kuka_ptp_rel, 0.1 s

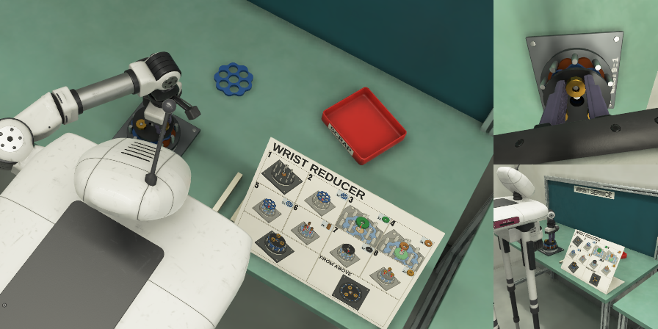R joints -101 109 82 130 70 84 -129, 541 191 101, 0 0 -100, -99 -16 0, 24. Torso joints 595. Base. Camera -302 -385 1791, 44 18 -88, 50 -86 7

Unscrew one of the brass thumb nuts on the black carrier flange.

PTP_REL {A1 -0.03, A2 0.09, A3 -0.03, A4 0.07, A5 -0.03, A6 -0.07, A7 -0.55}
GRIP(39.2)
